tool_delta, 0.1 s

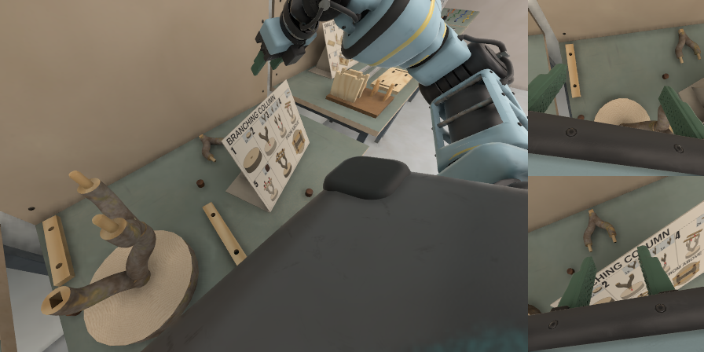R 4 170 488, -43 73 54, 78 1 62, 50. L -435 91 102, -27 74 62, 92 0 40, 110. Base. Head -41 51. Camera 565, 0 78 63, 100 0 0

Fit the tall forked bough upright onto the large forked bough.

R500500500500500500501 L500500500 B515465477
